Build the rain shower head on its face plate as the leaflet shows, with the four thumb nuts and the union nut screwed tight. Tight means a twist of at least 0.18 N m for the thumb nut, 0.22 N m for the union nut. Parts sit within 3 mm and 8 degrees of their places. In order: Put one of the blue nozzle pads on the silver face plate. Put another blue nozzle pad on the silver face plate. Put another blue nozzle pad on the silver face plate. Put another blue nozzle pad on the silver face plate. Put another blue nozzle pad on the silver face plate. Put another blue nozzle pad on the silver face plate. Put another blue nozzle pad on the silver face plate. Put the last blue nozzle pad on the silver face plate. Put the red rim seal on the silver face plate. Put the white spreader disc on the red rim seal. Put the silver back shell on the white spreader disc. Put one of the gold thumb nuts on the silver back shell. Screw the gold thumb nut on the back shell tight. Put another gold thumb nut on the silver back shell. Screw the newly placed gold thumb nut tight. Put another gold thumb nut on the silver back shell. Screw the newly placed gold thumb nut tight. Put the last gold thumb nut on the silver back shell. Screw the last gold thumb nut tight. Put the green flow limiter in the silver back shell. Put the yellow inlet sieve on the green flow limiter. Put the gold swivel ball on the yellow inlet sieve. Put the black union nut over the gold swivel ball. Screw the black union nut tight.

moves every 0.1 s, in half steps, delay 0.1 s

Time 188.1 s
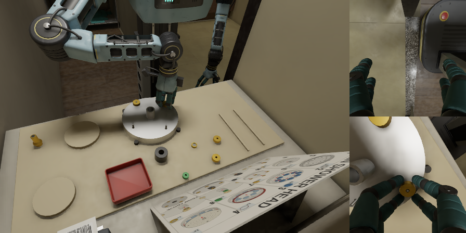C547 R502624382500600500515500599012t519486631i519514631m481514631r481486631e427564371 L568694502500600500409500458111t519566631i519434631m481434631r481566631e570570536

R499498501500354500500
R497498500500354500500
R499498501500354500500t500506500i500496501m500494500r500505500
R499500501500352500500
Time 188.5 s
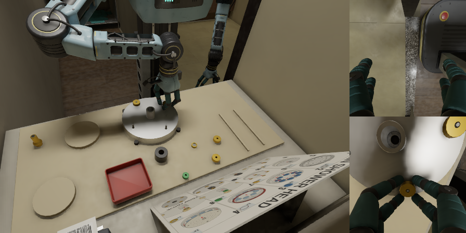C547 R502624381500600500434500575012t519486631i519514631m481514631r481486631e427559369 L568694502500600500409500458111t519566631i519434631m481434631r481566631e570570536

R499500501500360500500t500506500i500495500m500494500r500505500
R500500500500402500500t500505500i500494500m500494500r500505500
R500502500500458500500t500501500i500494500r500505500
R499502501500534500500t500502499i500498499m500498499r500502499
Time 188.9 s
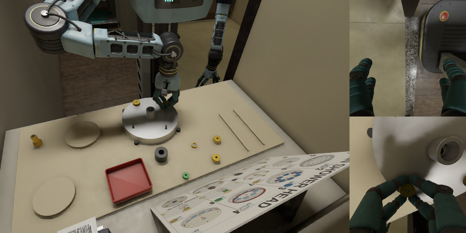C547 R502624381500600500400500504000t519493631i519509631m481508632r481491631e428556368 L568694502500600500409500458111t519566631i519434631m481434631r481566631e570570536

R499502501500592500500t500506497i500492496m500492496r500508496
R499500501500630500500t500510496i500488494m500487494r500512494
R500500500500644500500t500511496i500487494m500485493r500514494
R500498500500646500500
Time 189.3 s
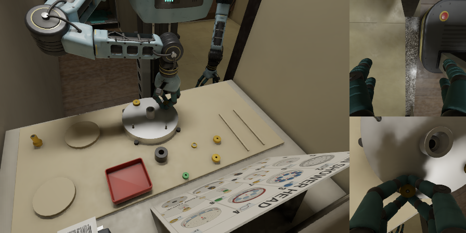C547 R502624381500600500409499541000t519495631i519507631m481506631r481493631e428558369 L568694502500600500409500458111t519566631i519434631m481434631r481566631e570570536

R500500500500646500500e496516507
R499500501500646500500r500513494
R499500501500648500500
R499500501500648500500
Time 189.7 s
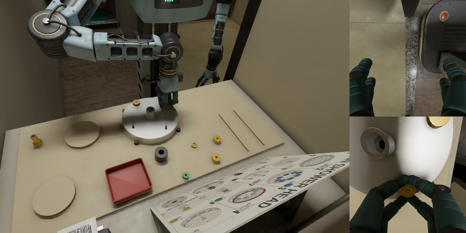C547 R502624381500600500473500596000t519496631i519507631m481506631r481494631e427562370 L568694502500600500409500458111t519566631i519434631m481434631r481566631e570570536

R499500501500646500500
R499500501500646500500
R499500501500646500500
R499500501500648500500
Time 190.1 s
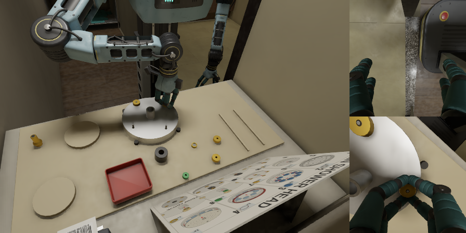C547 R502624381500600500557500582000t519496631i519507631m481506631r481494631e426566372 L568694502500600500409500458111t519566631i519434631m481434631r481566631e570570536

R497498500500648500500
R499498501500646500500i500486494e498520514
R499498501500646500500
R500500500500646500500
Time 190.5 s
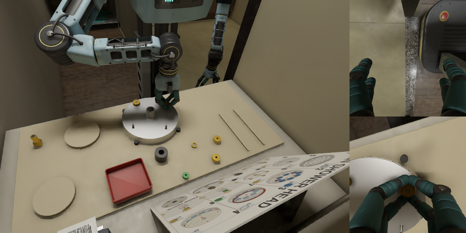C547 R502624381500600500600500507000t519496631i519507631m481506631r481494631e426570375 L568694502500600500409500458111t519566631i519434631m481434631r481566631e570570536

R499500501499646499500t499508496i500488494m500487494r500511495
R499500501499646499500
R499498501499646499500
R499500501501648499500
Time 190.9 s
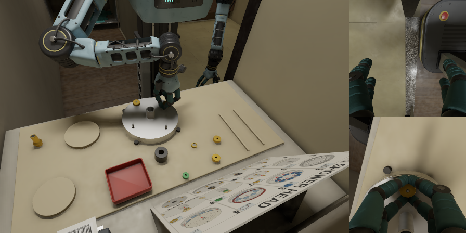C547 R502624381500600500569500428000t519496631i519507631m481506631r481494631e426575379 L568694502500600500409500458111t519566631i519434631m481434631r481566631e570570536

R499500501500648500500i500487494m500486493r500512494e503530524
R500500500500648500500
R500498500500646500500
R500498500500646500500
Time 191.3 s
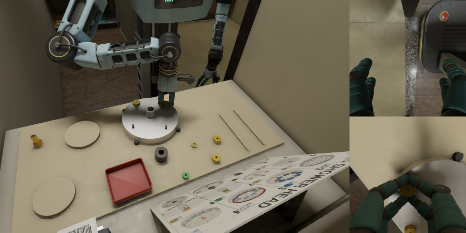C547 R502624382500600500488500401000t519497631i519505631m481506631r481494631e426580383 L568694502500600500409500458111t519566631i519434631m481434631r481566631e570570536

R499498501499638499500i500490495m500489495
R499498501499598501500m500488494
R499500501499552501500
hold
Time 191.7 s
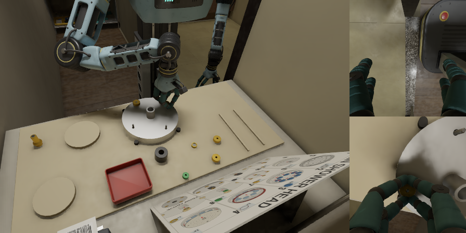C547 R502624382501600500420500439000t519495631i519504630m481506631r481497630e428586389 L568694502500600500409500458111t519566631i519434631m481434631r481566631e570570536

Rt500510495i500489494r500510495
Rt500511495m500485492
Ri500489494
R499498499t499504497i500496497m500492495r500502498
R497498500500492500500t499490499i500510500m500507498r500488500
